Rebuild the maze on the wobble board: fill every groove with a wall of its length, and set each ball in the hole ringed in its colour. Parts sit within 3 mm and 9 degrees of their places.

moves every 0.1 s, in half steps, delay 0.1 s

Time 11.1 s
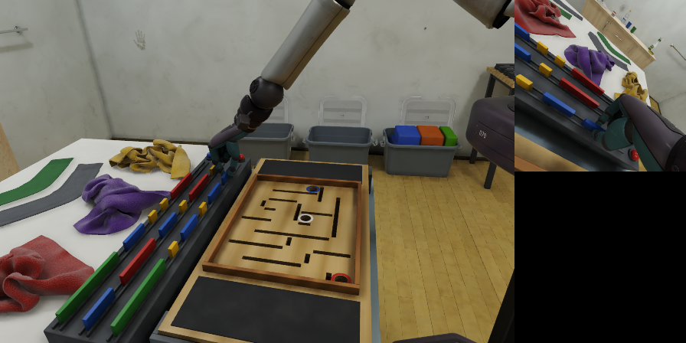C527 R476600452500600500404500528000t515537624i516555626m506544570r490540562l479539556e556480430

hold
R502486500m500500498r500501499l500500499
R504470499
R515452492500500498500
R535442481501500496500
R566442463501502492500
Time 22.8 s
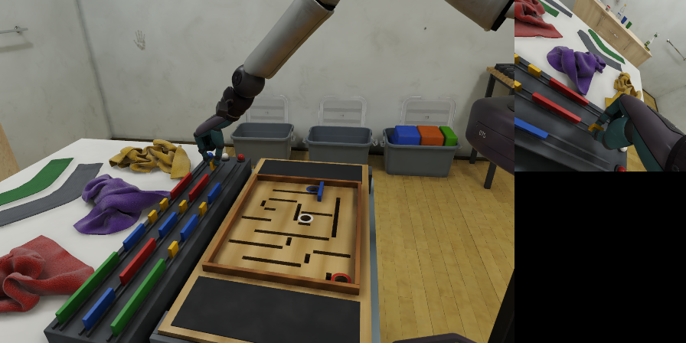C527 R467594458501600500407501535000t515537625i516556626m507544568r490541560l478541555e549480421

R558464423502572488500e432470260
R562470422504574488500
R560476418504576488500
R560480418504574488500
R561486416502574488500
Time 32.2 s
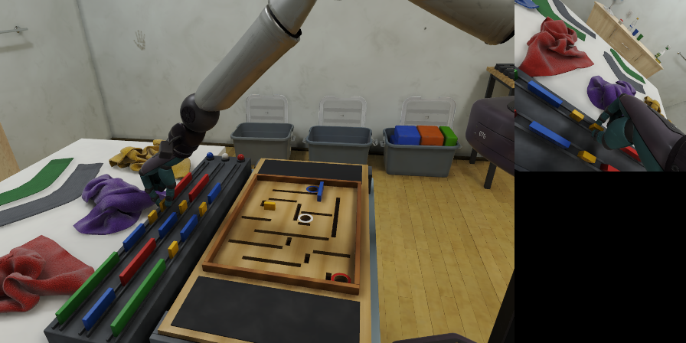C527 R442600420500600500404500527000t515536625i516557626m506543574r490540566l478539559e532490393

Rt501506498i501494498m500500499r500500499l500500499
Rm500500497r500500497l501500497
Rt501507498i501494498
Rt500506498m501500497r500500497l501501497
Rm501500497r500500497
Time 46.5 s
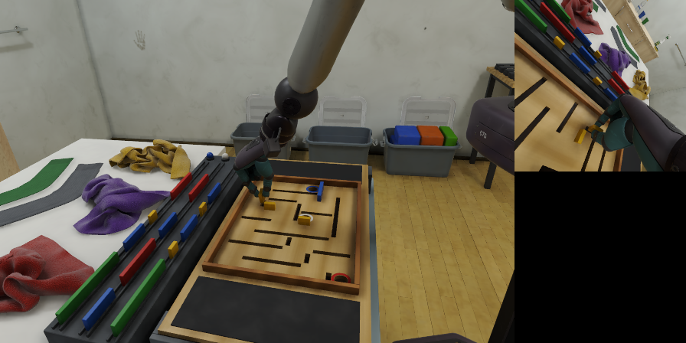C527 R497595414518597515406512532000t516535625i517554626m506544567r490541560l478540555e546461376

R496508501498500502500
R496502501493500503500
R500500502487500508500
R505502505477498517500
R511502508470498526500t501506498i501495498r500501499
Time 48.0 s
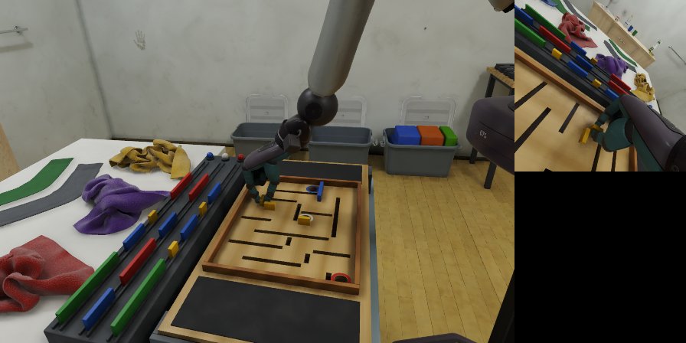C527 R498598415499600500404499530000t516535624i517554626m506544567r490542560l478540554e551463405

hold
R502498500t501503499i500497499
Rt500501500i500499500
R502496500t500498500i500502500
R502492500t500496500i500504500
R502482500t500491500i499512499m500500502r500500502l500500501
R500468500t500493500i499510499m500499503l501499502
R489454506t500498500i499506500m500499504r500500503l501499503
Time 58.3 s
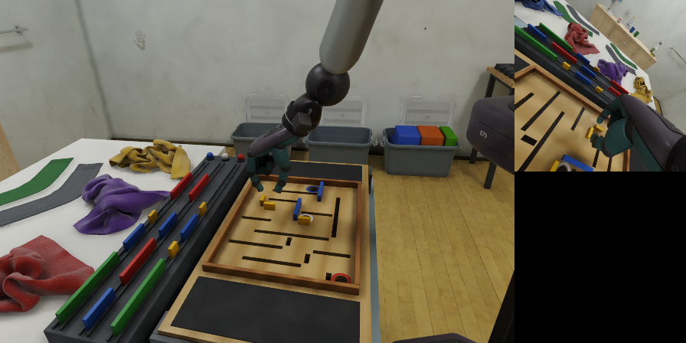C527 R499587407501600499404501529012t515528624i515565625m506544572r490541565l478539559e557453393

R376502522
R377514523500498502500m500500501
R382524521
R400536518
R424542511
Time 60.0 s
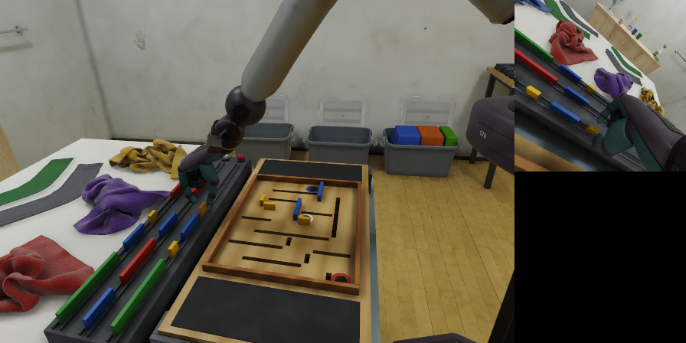C527 R465597413500600500404500527010t515529624i515564625m506544574r490540566l478539559e541472395

R502518498t500503500i500496500
R502510500i500496500
Rt500503500i500496500
Rt500503500i500496500
Ri501496500
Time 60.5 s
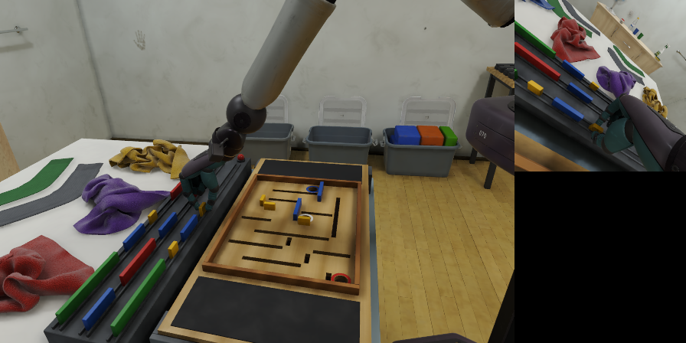C527 R465600413500600500404500527003t515533624i516558625m506544574r490540566l478539559e539475396

Rt500503500i501495500
Rt500503501i501495500
Rt500501500i500497499
Rt500504499i500495498m500500498r500501498l501500498
Rm500500497r500500497
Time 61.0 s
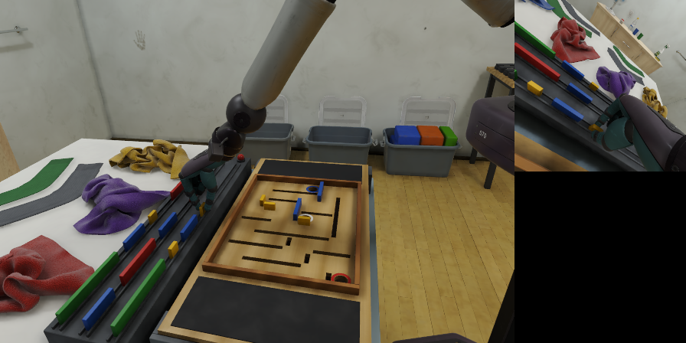C527 R465600413500600500404500527000t515534625i516555626m506544574r490540566l478539559e539475396

Rt501507498i501493498m500500497r500500497l501500497
Rm500500497r500500497
Rm500500497l500501498
R502492500m500500497r500501498
R502478500
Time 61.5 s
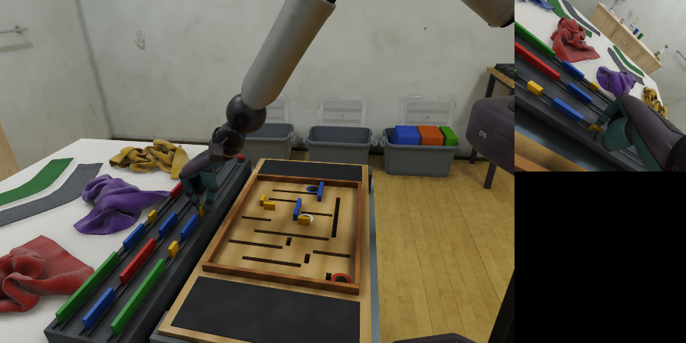C527 R465600413500600500404500527000t515535624i516554626m506544569r490540561l479540555e539475396

R509462493
R519450482502502498500
R540448461503502496500
R562450436505502495500
R581460417507502495500
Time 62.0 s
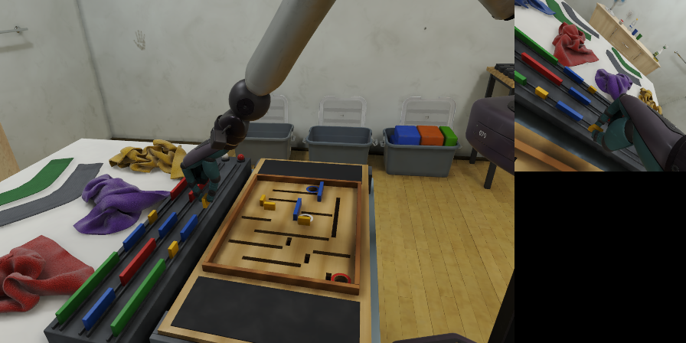C527 R468592409501600501404501527000t515535624i516554626m506544568r490541561l479540555e542468392

R590468408507502493500
R595478405507502493500
R596484407507502493500
R597490405507502493500
R597492405509502493500
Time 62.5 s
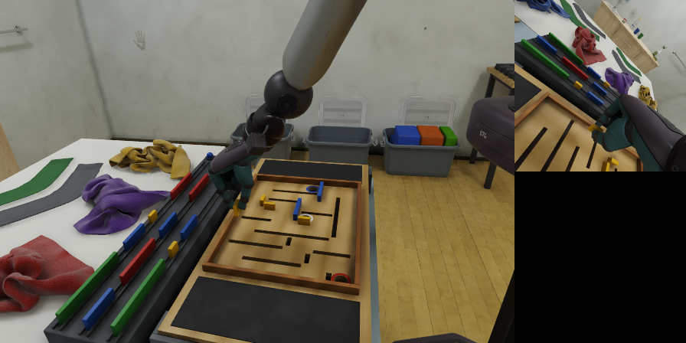C527 R485587392505600505404503529000t515535624i516554626m506544568r490541561l479540555e549457367

R597496405509502493500
R597498405507502491500
R597502405507502491500
R595506405507502493500
R588512412507502493500
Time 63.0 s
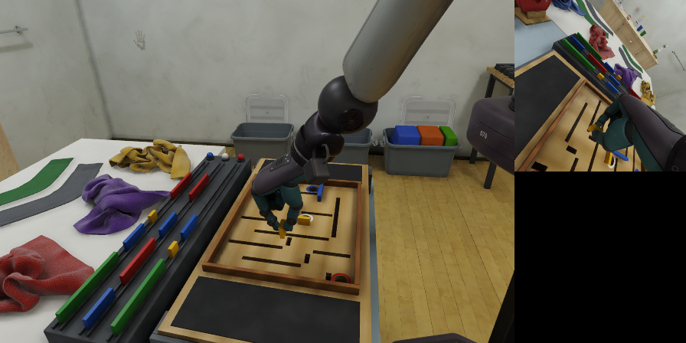C527 R507586370511599511405507531000t515535624i516554626m506544568r490541561l479540555e563455338

R578514422507502495500
R557516444505500495500
R537516465505500497500
R519512482
hold
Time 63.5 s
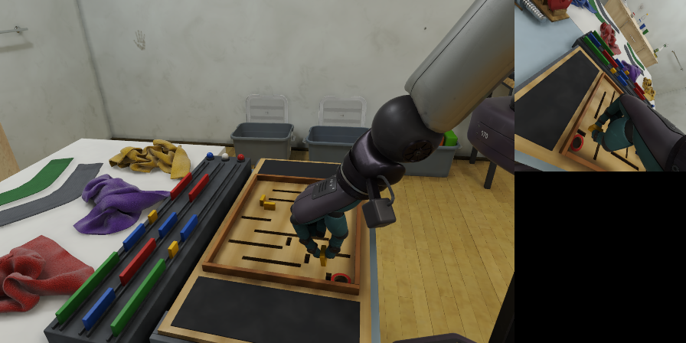C527 R521589356515598515406509532000t515535624i516554626m506544568r490541561l479540555e579461316

hold
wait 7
R501500504
hold
hold
hold
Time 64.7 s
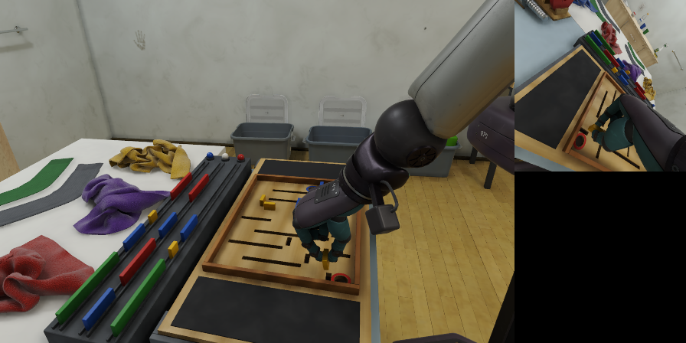C527 R521590356515598516406509532000t515535624i516554626m506544568r490541561l479540555e580462315

R506516501499500496500
R508532497497500493500
R508538497
R504530499
R500516502498500500500
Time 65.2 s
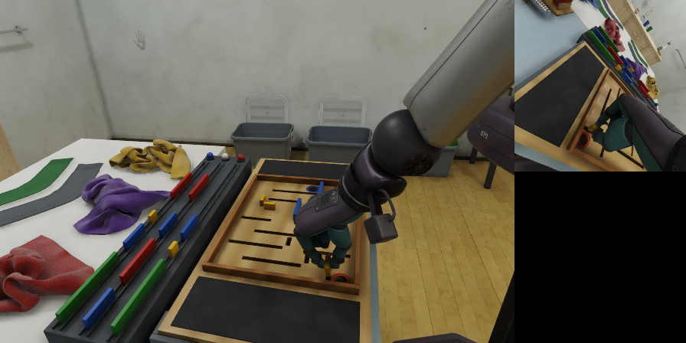C527 R522594355517597515406512532000t515535624i516554626m506544568r490541561l479540555e576464315

R495508503496500501500
R495502505492500503500
R499500504487500506500
R507502507478498515500
R511502510472498526500
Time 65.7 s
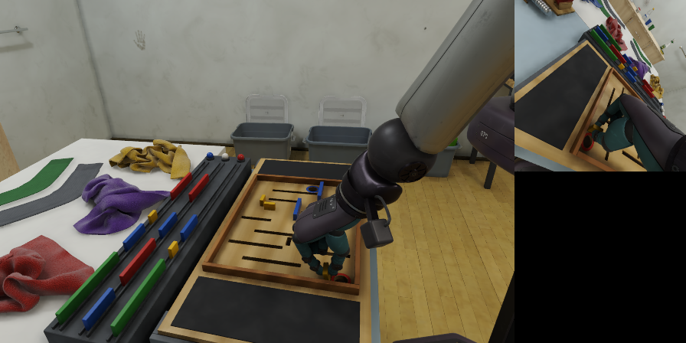C527 R521597355516598511406512531000t515535624i516554626m506544568r490541561l479540555e571464320

R513502510473500531500
R511504506480500527500
R510506501494500515500
R506508501505500507500
R504504501508500501500
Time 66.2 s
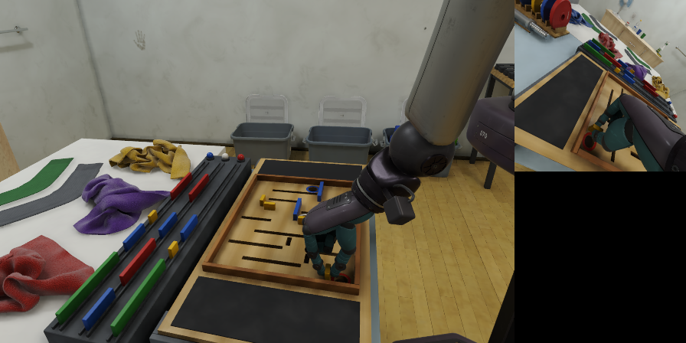C527 R523598356499600496404500530000t515535624i516554626m506544568r490541561l479540555e559461334

hold
hold
hold
hold
hold
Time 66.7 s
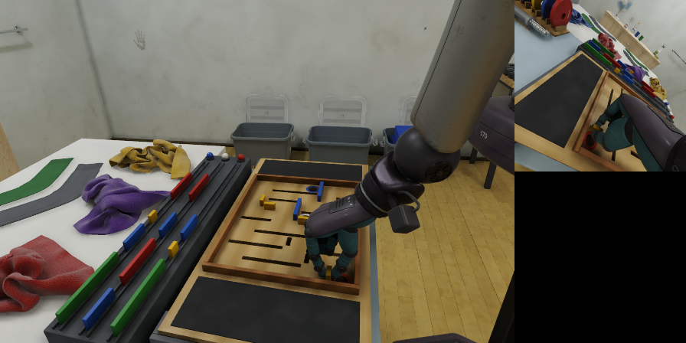C527 R523598356499600500404499530000t515535624i516554626m506544568r490541561l479540555e561462330

hold
R502498502t500503499i501497499
Rt500499500i500499500
R502494502t500498500i500502500
R502492502t500496500i499504500
R502480502t500491500i498512499m500500502r500500501l500500501
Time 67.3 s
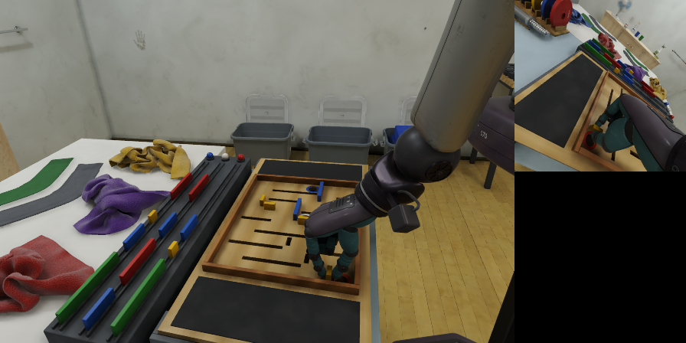C527 R523598356499600500404499530001t515533624i516556626m506544568r490541561l479540555e561462330

R498470502t500493500i499511499m500499503r500500502l500500502
R484458500t500498500i499507500m500499504r500499503
R464454501i500502500m500499503r500499503l500500502
R430456498500498500500m500500502l500500502
R401462498i500499500m500501502r500500502
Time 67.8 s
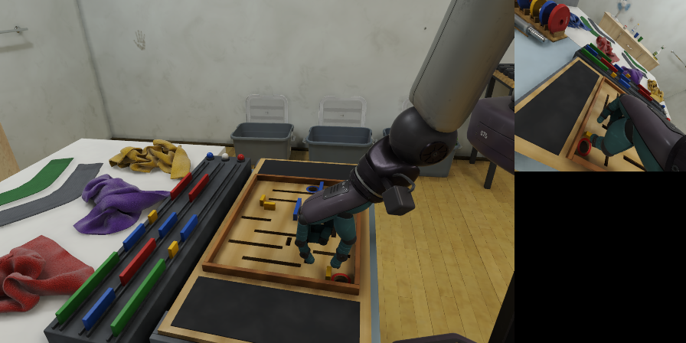C527 R521592356499600500404499530012t515527624i515567626m507543572r491540564l478540557e565457333

R381472497
R375480496l501499501
R373488498500500500500
R373492496500498500500l500499501
R373498498
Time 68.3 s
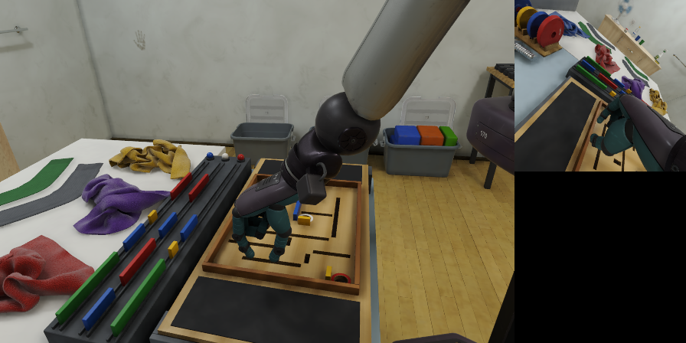C527 R494586355499600500404500529012t515528624i515566626m507543574r491540566l479539559e563457335

R373502498m500500501
R373506498
R373510496
R375518496500498500500
R381524497
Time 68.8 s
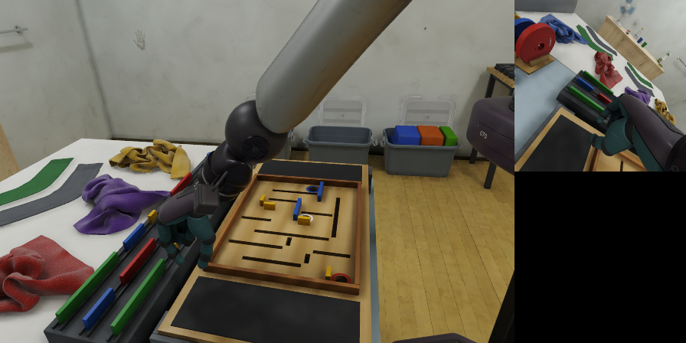C527 R470587354500600500404500528012t515528624i515566626m507543574r491540566l478539560e552468335

R397532497
R419536498
R450534499
R476524501
R492512503
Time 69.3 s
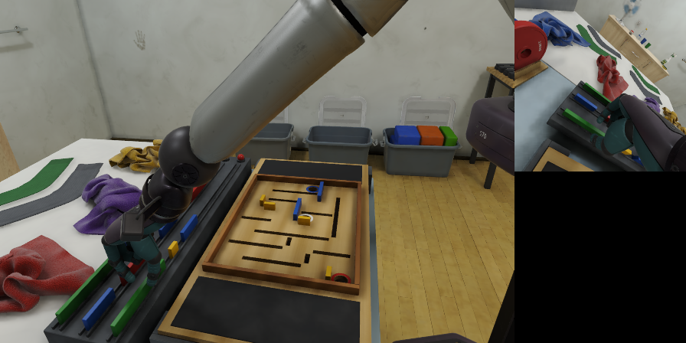C527 R448595353500600500404500527012t515528624i515566626m507543574r491540566l478539560e541483337

R500504502
hold
hold
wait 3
R502510502t500505500i500494500
R499522504500498500500
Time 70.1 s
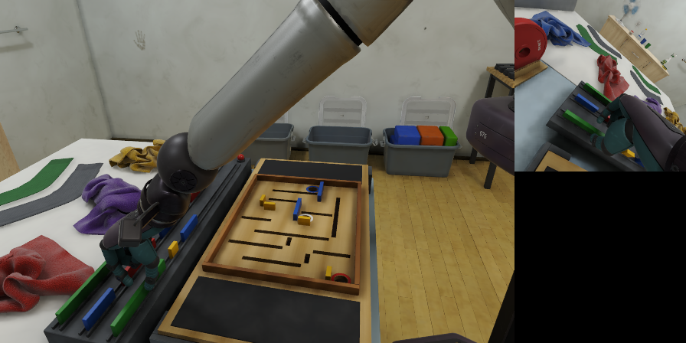C527 R448596353500600500404500527012t515528624i515566626m507543574r491540566l478539560e540486337

R501526504t500505500i501494500
R502522502t500505500i501494500
R502510500t500504500i501494500
Rt500505500i501494500
Rt500501499
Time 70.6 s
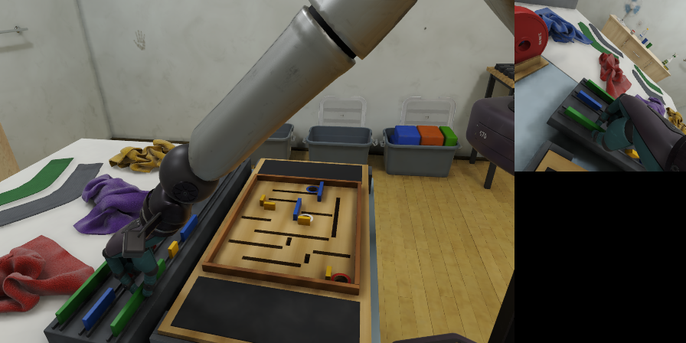C527 R448600353500600500404500526000t515535625i516557626m507543574r491540566l478539560e539488337

Rt501505498i501494497m500500498r499500499l500500499
Rm500500497r499500497l501500497
Rt501508498i501494498m500500497r500500497
Rm500500497r500500497l501500497
hold
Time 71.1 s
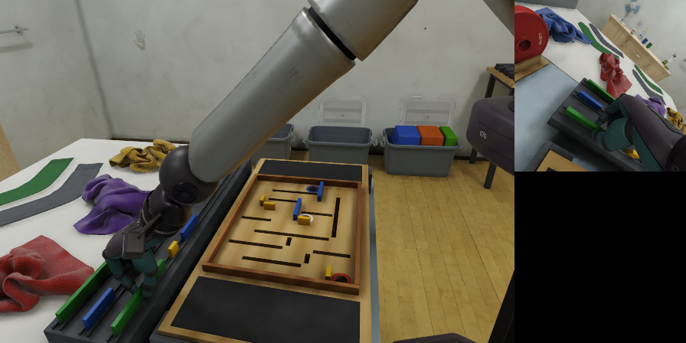C527 R448600353500600500404500526000t515536624i517555626m507544572r490540563l479539557e539488337

Rt500506499i501492498m500500497r500501498l500501498
hold
hold
hold
R502486502
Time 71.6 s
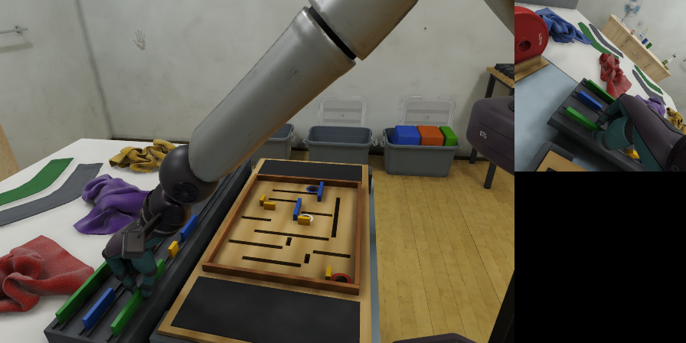C527 R448600353500600500404500526000t515536625i517555626m507544568r490541561l479540555e539488337

R505472505
R519456511498500500500
R539448522498500498500
R569450540499502496500
R595454556499502494500
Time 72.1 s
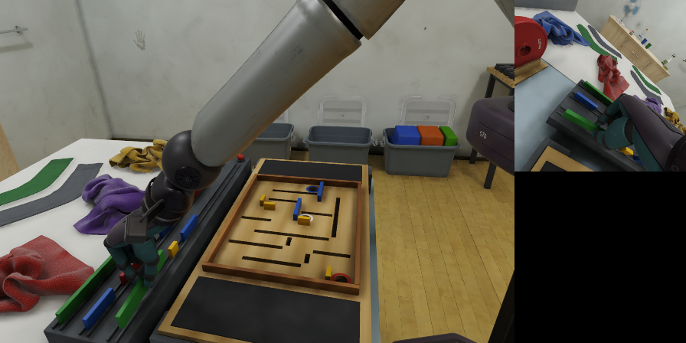C527 R450595354500600500404500527000t515536625i517555626m507544568r490541561l479540555e541482338

R614464567499502492500
R623474570499502492500
R625482571499500492500
R625486571499502492500
R625490573499502492500
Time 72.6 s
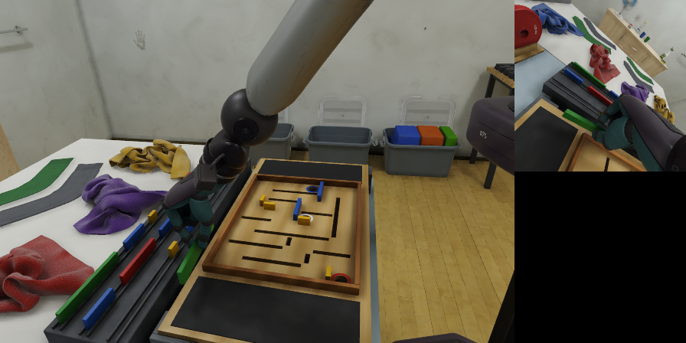C527 R473588367505600499404505528000t515536625i517555626m507544568r490541561l479540555e548464349

R625492571499502490500
R625496571499500490500t502506498m500500499r500501499
R625498571499500490500
R625500571499502492500
R625502571499502492500
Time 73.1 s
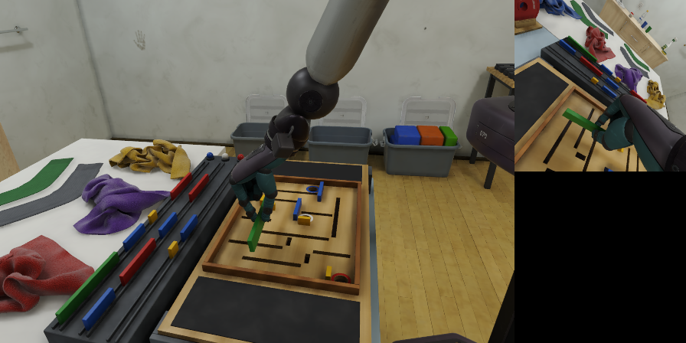C527 R499586382511599499405511529000t515536625i517555626m507544567r490541560l479540555e555452365

R625506571499502492500
R624508568499502492500
R611512560499502492500
R592514550499502492500
R562514533499500494500
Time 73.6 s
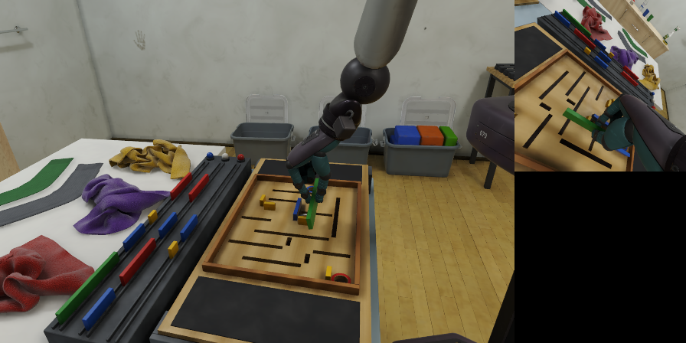C527 R525588396516599498406516530000t515536625i517555626m507544567r490542560l479540555e562447383

R537512522
R519508511
R507504505
hold
hold
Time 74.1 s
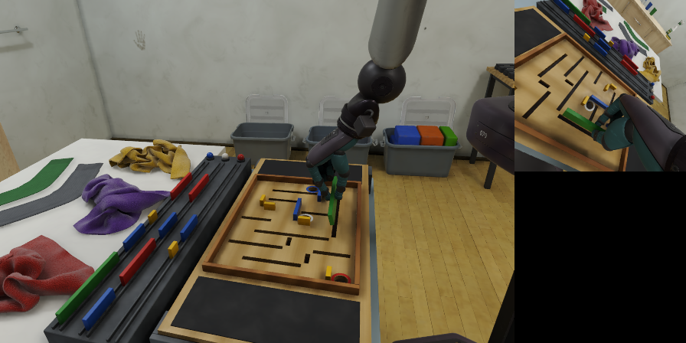C527 R533590401519598498406519530000t515536625i517555626m507544567r490542560l479540555e562447389

hold
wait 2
R508518497499500496500
R513534496497500492500
R513538496
R508528499497500495500
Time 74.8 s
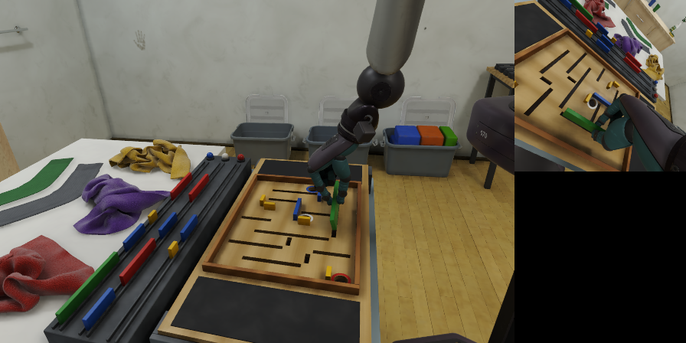C527 R534593400522597497407522530000t515536625i517555626m507544567r490542560l479540555e560449390

R502516500
R498508502
R494504501
R494502499500500502500
R499502496501500506500
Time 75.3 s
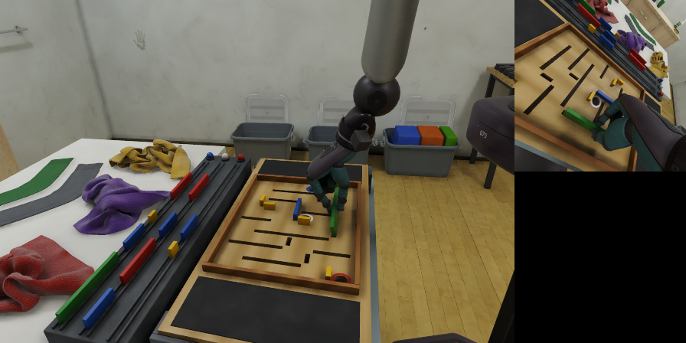C527 R534597400523597496407523530000t515536625i517555626m507544567r490542560l479540555e556452392

R503502494504500513500
R507502493505500521500
R511502494504500527500
R513502496504500529500
R512504498502500529500
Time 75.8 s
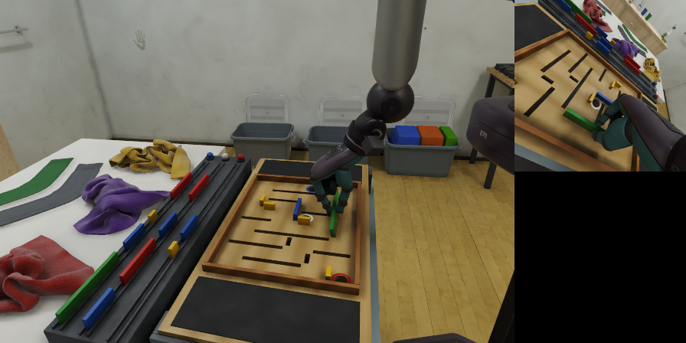C527 R534597399511599498405511530000t515536625i517555626m507544567r490542560l479540555e554455392

R510506499
R506506501501500510500
R504504503
hold
hold
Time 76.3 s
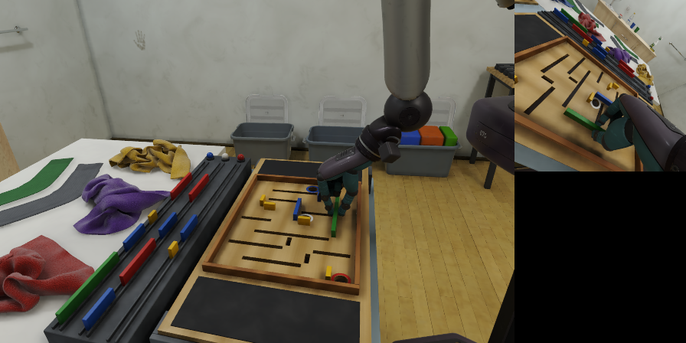C527 R535598399501600499405501530000t515536625i517555626m507544567r490542560l479540555e550460396

hold
R502500500
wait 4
R502500498
hold
hold
hold
Rt501503499i500497499
R502498500t501500500i500499500
R502496500t500498500i500502500
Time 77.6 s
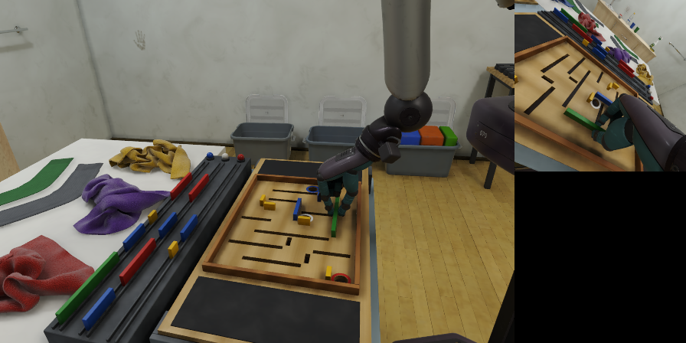C527 R535598399501600499405501530000t515536625i516555626m507544567r490542560l479540555e550460396

R502492500t500496500i500504500
R502482500t500490500i499513499m500500502r500500502l500500501
R500470502t500490500i498516498m500500504l500500502
R484458510t500496500i499509498m500500505r500500503l500500503
R463454521t500502499i499502499m500500502l500500502
